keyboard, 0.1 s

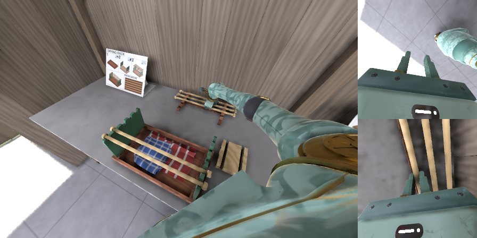R 201 584 648, -6 93 36, 43 -30 85, 13. L -579 356 -66, 0 100 -1, 100 0 5, 36. Base. Head -28 48. Camera 611, 0 74 67, 100 0 0

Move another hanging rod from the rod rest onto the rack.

R> a2 r17 s4 x13
